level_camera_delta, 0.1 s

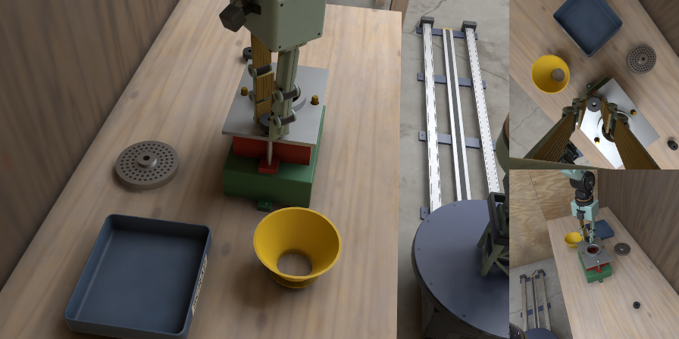R 31 548 652, 0 100 0, -52 0 85, 35. Camera 1555, 1 72 70, 100 -1 0

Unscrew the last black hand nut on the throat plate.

R500500500500500500465
